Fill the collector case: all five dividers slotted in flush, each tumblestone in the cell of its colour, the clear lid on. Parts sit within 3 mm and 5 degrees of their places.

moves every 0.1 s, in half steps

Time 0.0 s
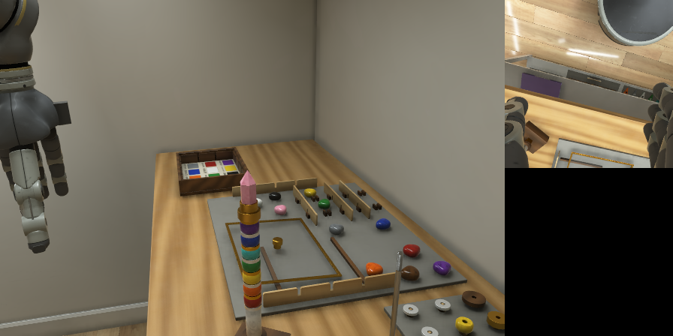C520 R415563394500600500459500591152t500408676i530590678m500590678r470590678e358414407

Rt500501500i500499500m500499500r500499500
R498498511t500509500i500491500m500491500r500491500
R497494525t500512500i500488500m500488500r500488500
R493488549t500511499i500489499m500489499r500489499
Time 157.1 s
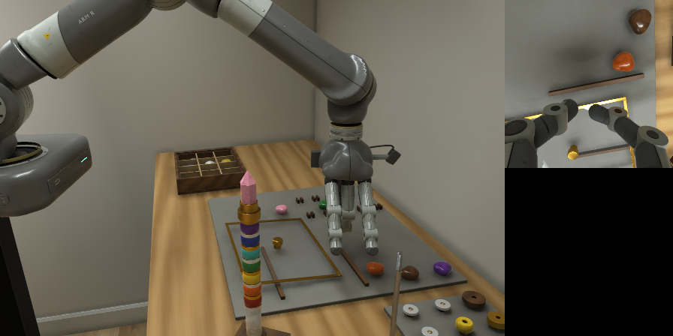C520 R538598441500600497494497400013t500474676i530626656m500510671r470627655e454480465

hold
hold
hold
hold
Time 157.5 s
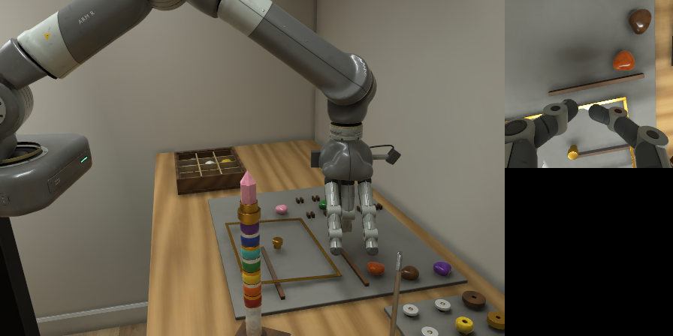C520 R538598441500600497494497400013t500474676i530626656m500510671r470627655e454480465

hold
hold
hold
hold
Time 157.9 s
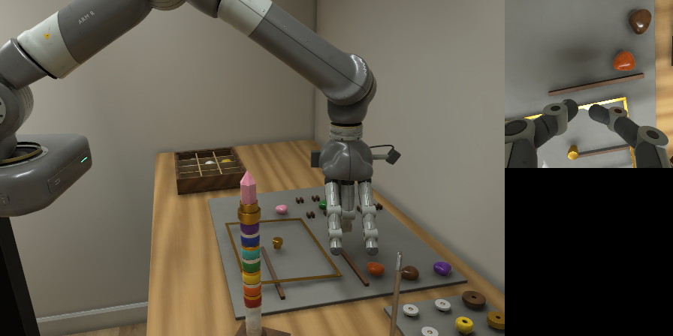C520 R538598441500600497494497400013t500474676i530626656m500510671r470627655e454480465

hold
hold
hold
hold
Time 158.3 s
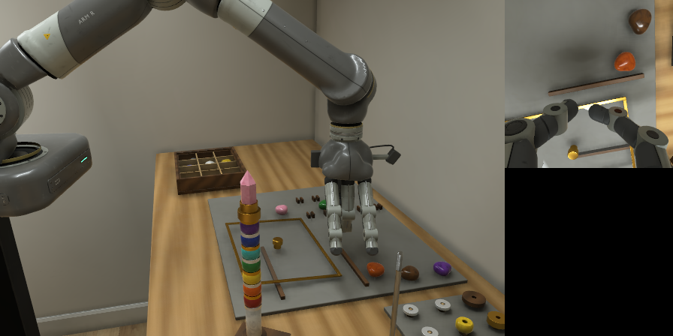C520 R538598441500600497494497400013t500474676i530626656m500510671r470627655e454480465

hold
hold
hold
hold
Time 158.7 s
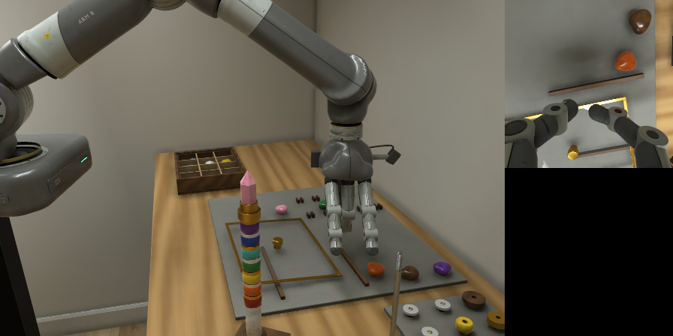C520 R538598441500600497494497400013t500474676i530626656m500510671r470627655e454480465

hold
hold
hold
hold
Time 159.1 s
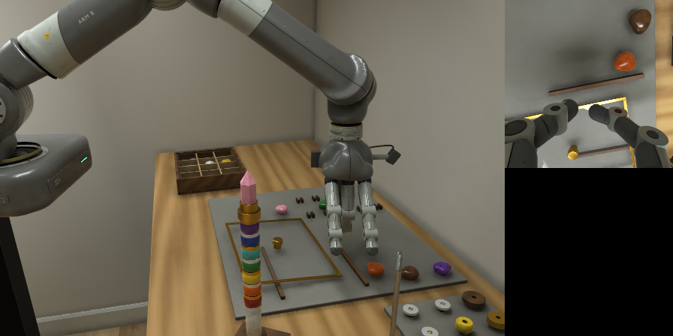C520 R538598441500600497494497400013t500474676i530626656m500510671r470627655e454480465

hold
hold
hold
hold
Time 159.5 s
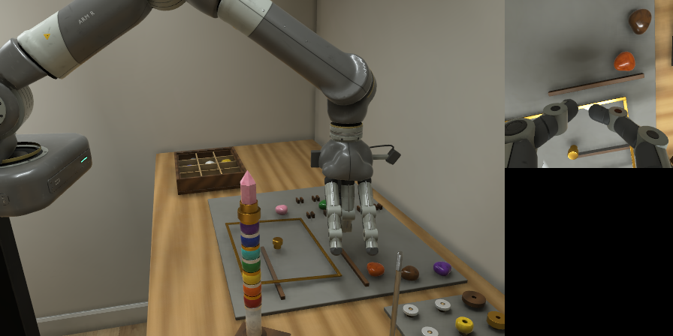C520 R538598441500600497494497400013t500474676i530626656m500510671r470627655e454480465

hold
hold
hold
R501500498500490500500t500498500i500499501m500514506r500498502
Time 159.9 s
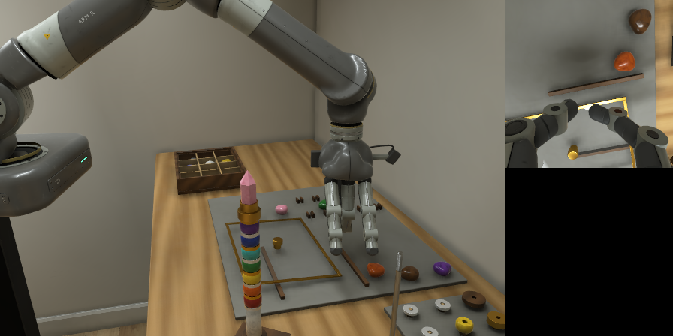C520 R538598441500600497494497400013t500474676i530626656m500510671r470627655e454480465

R502500497500478500500t500491500m500523507
R503500495500462500500
R506500492500450500500
R507498490500444500500
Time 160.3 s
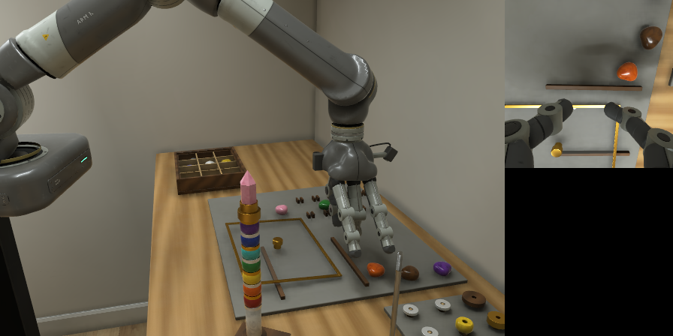C520 R538598440501600497522497402042t500466676i530625656m500531678r470625657e455479461

R507498493500442500500
R507498493501442498500
R507498490503442499500
R507498490502440501500
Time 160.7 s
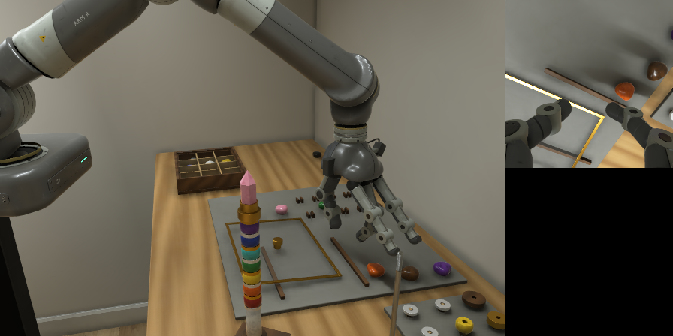C520 R540598438502600498558497419044t500465676i530625657m500533678r470625657e455478455

R508498491500440500500
R508500491500442500500
R507498490500442500500
R507498490500442500500
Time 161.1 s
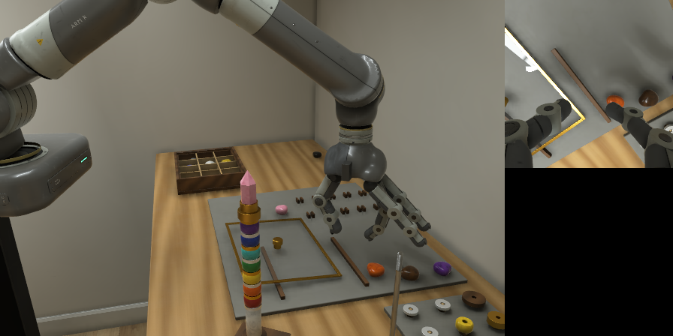C520 R542598436502600499591498459044t500465676i530625657m500533678r470625657e456479448

R508498491500440500500
R506500492500440500500
R506498492500442500500
R508498491500442500500
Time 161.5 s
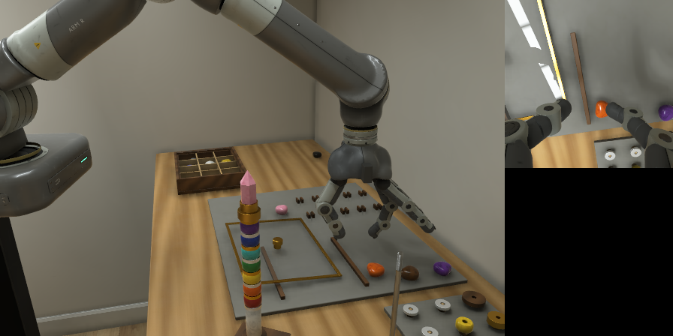C520 R543597434502600500600498505044t500465676i530625657m500533678r470625657e456479443

R508498491500440500500
R506500492500442500500
R506498492500442500500
R508498491500440500500
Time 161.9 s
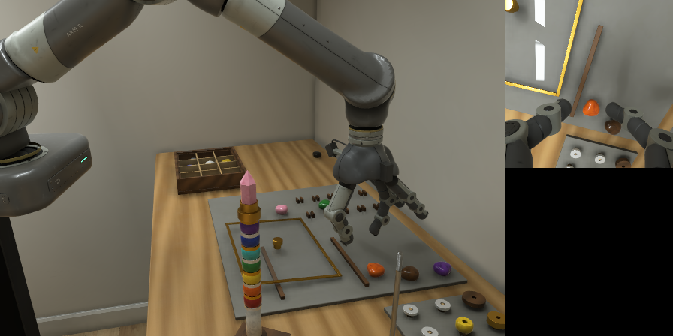C520 R545597432502600501590498544044t500465676i530625657m500533678r470625657e457481437

R508500491500442500500
R508500491500442500500
R508498491500440500500
R506498492500440500500
